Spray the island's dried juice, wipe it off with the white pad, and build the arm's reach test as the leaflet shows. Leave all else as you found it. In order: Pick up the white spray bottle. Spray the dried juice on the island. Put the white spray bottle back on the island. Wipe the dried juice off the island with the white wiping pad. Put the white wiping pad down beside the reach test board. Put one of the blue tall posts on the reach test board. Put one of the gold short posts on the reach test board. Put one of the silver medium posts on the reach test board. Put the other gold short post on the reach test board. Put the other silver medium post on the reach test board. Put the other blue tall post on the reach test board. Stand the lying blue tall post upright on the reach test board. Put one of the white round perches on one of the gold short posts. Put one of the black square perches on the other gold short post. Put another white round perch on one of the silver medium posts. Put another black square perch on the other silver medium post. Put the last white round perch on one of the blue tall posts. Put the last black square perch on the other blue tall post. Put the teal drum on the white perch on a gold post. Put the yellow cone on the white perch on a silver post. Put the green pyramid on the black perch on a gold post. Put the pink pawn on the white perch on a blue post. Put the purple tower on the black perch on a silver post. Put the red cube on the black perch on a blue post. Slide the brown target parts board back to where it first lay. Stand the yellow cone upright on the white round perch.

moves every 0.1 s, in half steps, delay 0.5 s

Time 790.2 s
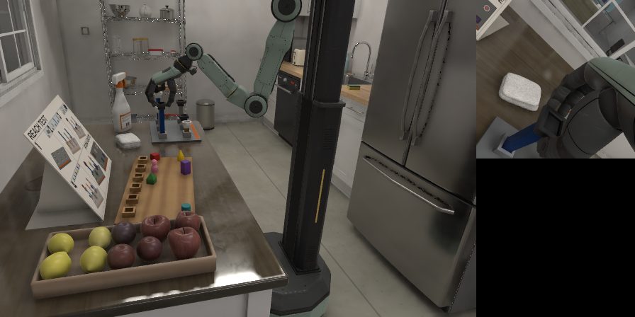C523 R423595623487599510404489475043t520523649i531585650m508586650r486552567e526593623

R522460412499484497500r500499505
R526472401499482497500
R527482397499480497500
R527490397497480497500
R527498397497480495500
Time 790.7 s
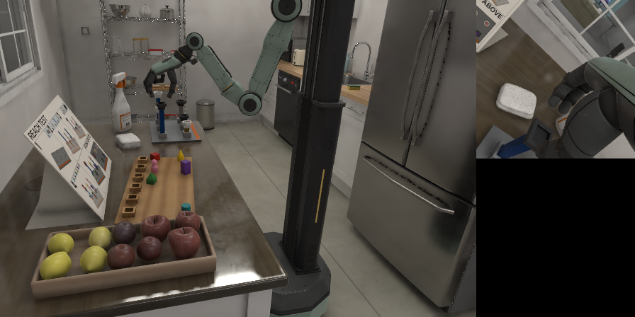C523 R424583619486598510405489472054t520519649i531592650m508593650r487550575e519591623

R527502397497480497500
R527504395497478497500
R529508398499478497500
R529510398499478497500
R529514398497478497500
